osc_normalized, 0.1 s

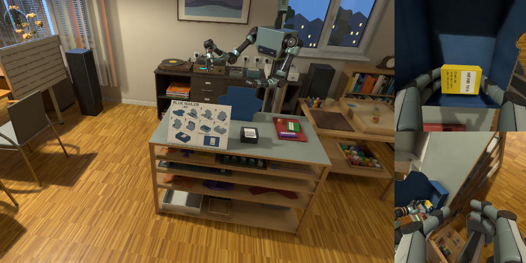R 602 -198 1096, 17 49 -85, 0 -87 -50, 38, tips 0 -28 145, 12 27 146, -12 27 147. L 510 259 868, 0 0 -100, -64 -77 0, 64, tips 0 42 145, 12 -39 146, -12 -39 147. Base. Camera 1778 1536 1754, -44 -72 -54, -86 50 3

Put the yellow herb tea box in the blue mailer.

[0.000, 0.000, 0.000, 0.000, 0.000, 0.000, 0.40, 0.000, 0.000, 0.000, 0.000, 0.000, 0.000, 0.000, 0.000, 0.000, 0.002, 0.003, -0.071, 0.000, 0.004, -0.013, 0.22, 0.000, 0.000, 0.000, 0.000, 0.000, 0.000, 0.000, 0.000, 0.000, 0.000, 0.000, 0.000]
